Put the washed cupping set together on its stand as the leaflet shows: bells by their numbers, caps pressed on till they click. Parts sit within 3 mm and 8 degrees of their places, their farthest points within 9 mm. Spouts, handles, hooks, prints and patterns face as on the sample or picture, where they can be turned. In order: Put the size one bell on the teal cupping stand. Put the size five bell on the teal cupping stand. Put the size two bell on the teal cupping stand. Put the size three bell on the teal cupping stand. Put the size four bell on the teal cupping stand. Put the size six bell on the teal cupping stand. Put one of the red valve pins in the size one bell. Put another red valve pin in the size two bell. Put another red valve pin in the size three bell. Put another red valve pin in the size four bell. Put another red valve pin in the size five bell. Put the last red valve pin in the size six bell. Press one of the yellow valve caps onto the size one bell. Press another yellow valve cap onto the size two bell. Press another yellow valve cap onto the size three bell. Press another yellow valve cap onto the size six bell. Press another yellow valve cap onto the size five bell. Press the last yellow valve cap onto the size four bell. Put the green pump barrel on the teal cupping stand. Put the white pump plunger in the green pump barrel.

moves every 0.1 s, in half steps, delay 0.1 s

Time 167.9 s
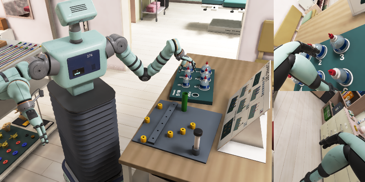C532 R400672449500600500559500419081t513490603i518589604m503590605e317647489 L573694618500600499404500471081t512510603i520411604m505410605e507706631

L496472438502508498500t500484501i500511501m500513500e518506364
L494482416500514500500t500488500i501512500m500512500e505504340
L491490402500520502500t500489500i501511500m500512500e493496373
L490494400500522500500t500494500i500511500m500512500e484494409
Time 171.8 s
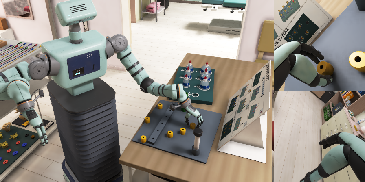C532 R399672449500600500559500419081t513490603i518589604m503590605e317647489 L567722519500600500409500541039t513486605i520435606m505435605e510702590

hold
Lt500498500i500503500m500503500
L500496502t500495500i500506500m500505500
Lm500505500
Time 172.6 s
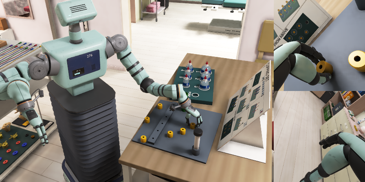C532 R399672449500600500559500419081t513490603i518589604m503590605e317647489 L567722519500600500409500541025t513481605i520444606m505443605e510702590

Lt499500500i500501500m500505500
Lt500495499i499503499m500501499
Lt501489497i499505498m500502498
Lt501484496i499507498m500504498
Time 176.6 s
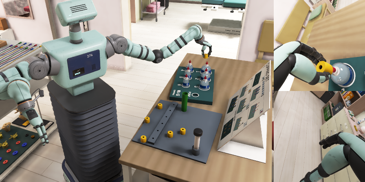C532 R400672449500600500559500419081t513490603i518589604m503590605e317647489 L612689661500600497407499462021t513479604i520446606m505445605e527680644

L503520514
L499512504
Lt502486497
hold
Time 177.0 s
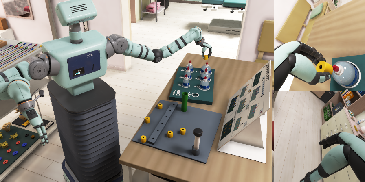C532 R400672449500600500559500419081t513490603i518589604m503590605e317647489 L613693664500600498408500462021t513479604i520446606m505445605e526680646

hold
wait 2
L498496498
hold
hold
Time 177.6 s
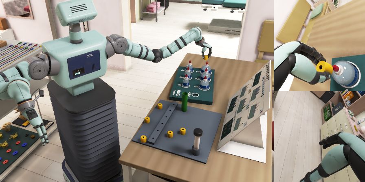C532 R400672449500600500559500419081t513490603i518589604m503590605e317647489 L613693664501600498408500462021t513479605i520446606m505445605e526680646

hold
L507504496
L515514493500500498500
L511520494
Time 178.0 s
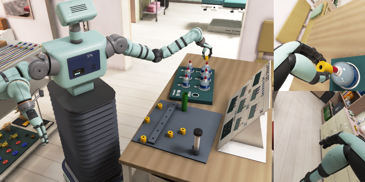C532 R400672449500600500559500419081t513490603i518589604m503590605e317647489 L615694663501600498408500462021t513479605i520446606m505445605e526680645

L502522498
L498520500
L498516500
L498516500
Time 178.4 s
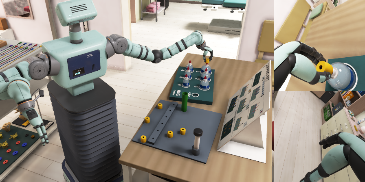C532 R400672449500600500559500419081t513490603i518589604m503590605e317647489 L616699662501600498408500462021t513479605i520446606m505445605e525681645

L498514500
L496514503
L496512503
L498506500
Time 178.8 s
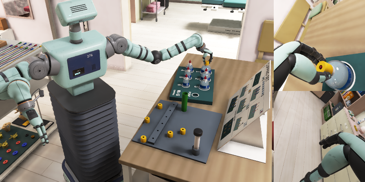C532 R400672449500600500559500419081t513490603i518589604m503590605e317647489 L616703663501600498408500462021t513479605i520446606m505445605e524682645

hold
hold
L498498500t502483495i498509497m499507497
L498500500t503474490i498514495m499512495
L498502500t503471488i497515494m499513494
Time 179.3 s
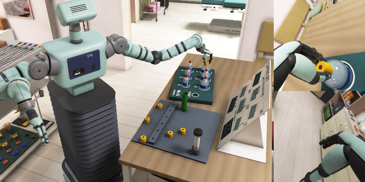C532 R400672449500600500559500419081t513490603i518589604m503590605e317647489 L616704662501600498408501462020t513478605i520446606m505445605e524683645

L498506500t503470488i497516494m500514494
L498510502
L498514502i498517494
L498516502
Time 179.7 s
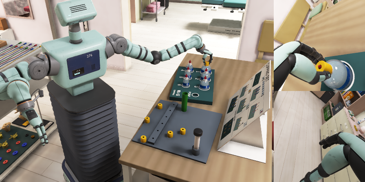C532 R399672449500600500559500419081t513490603i518589604m503590605e317647489 L616704662502600498408501462019t514478604i520446605m505445605e524683645

L498518502
L498518500
L498520500
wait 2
L500510502t502475491i497514495m499513495
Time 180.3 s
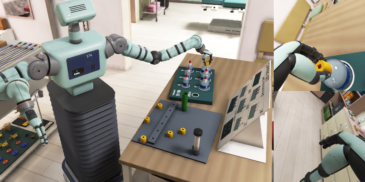C532 R399672449500600500559500419081t513490603i518589604m503590605e317647489 L616705662502600498408502462019t514477604i521447606m506445605e524683645

L500502502t501478493i497513496m499511496
L498496500t501480494i497512497m499510497
L498488500t501482494i497511497m500509497
L498486502t501483495i498510497
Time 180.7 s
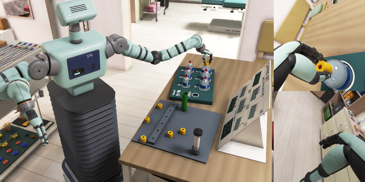C532 R400672449500600500559500419081t513490603i518589604m503590605e317647489 L616704662501600498408501462020t513478605i521446606m505445605e524683645

L498486502m500508497
L496490501t501484495
Li498509497
L498496500
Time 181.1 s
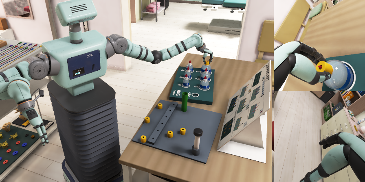C532 R400672449500600500559500419081t513490603i518589604m503590605e317647489 L616703662501600498408500462020t513478605i521447606m506445605e525682645

Lt502484496i498508497m499507497
Lt502485496
L498500500
L498504500i499508498
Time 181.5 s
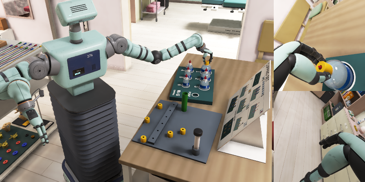C532 R400672449500600500559500419081t513490603i518589604m503590605e317647489 L616703662501600498408500462020t513479605i520447606m505445605e525682645

L498504500
L498502500t501488497i499506498m500505498
Lt500496499i499502499m500502499
Lt500501500i500499500m500499500
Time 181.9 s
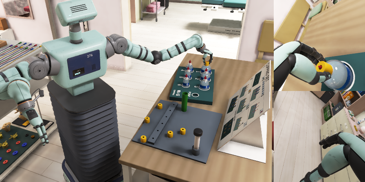C532 R400672449500600500559500419081t513490603i518589604m503590605e317647489 L616704662501600498408500462020t513479605i520447606m505445605e524683645

Lt500501500i500499500m500499500
Lt500502500i500498500m500498500
Lt500502500i500498500m500498500
Lt500505500i500493500m500495500
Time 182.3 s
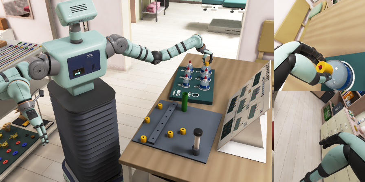C532 R400672449500600500559500419081t513490603i518589604m503590605e317647489 L616704662501600498408500462024t513481605i520445606m505443605e524683645

Lt500505500i500492500m500493500
Lt500503500
hold
hold
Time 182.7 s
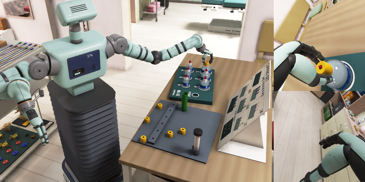C532 R400672449500600500559500419081t513490603i518589604m503590605e317647489 L616704662501600498408500462036t513486605i520437606m505437605e524683645

hold
L496494501
L496480501
L498466500e502486512
L498472500500500498500e492472542
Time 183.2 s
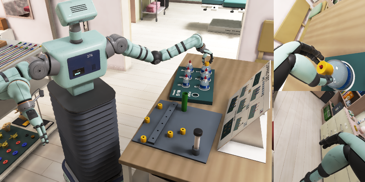C532 R400672449500600500559500419081t513490603i518589604m503590605e317647489 L616703662501600498408500462037t513486605i520436606m505436605e524682645

L498486500e481458567
Le480444573
Le483434567
Le489420557
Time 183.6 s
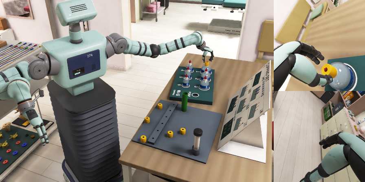C532 R400672449500600500559500419081t513490603i518589604m503590605e317647489 L616699662502600498408501462037t513486605i520436606m505436605e522674657

Le493408546
Le498406531
L496496501t500501500i500499500m500499500e505412515
Re500498500 L489484488498502500500e500430510
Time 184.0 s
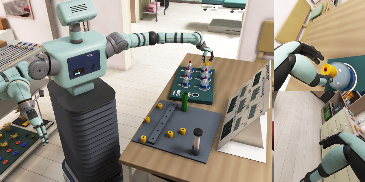C532 R400672449500600500559500419081t513490603i518589604m503590605e317647489 L616700662502600499408501462037t513486605i520436606m505436605e520655667

L481472467500504500500
L471472438500512500500
L461476418500518500500
L451486408500524500500
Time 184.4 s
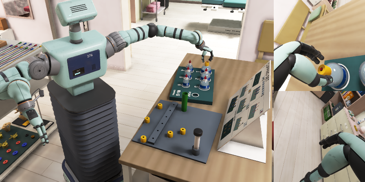C532 R400672449500600500559500419081t513490603i518589604m503590605e317647489 L612696655502600498406501466039t513487605i520435606m505435605e519644670

L444492405500528500500
L440498404498530500500
L441500406498530502500
L437500407500528502500
